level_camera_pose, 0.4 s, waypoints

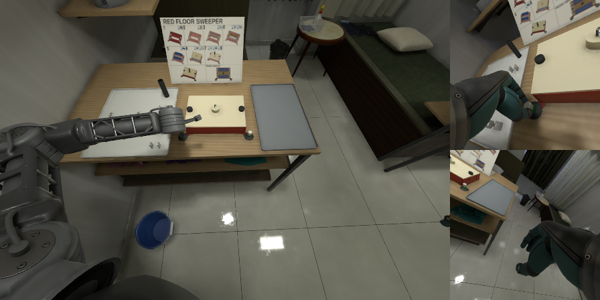R 498 367 -10, 0 100 0, 20 0 98, 36, tips 15 21 124, 24 72 126, 6 72 125, -10 41 66. L -202 557 395, 0 100 0, 52 0 -85, 5, tips 15 -33 124, 16 -61 125, 7 -44 66, -10 -41 58. Base. Head 29 61. Camera 1443, 0 88 48, 100 0 0
R625592247500600500520500598036t500500500i500500500m500500500r500500500 L449639349500600500552500415005t500500500i500500500m500500500r500500500 B500500500 E500500

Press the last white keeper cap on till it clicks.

R625592248500600500520500598036t500499500m500501500 L449639349500600500552500415000t501492498i502510497m500499497r500499498
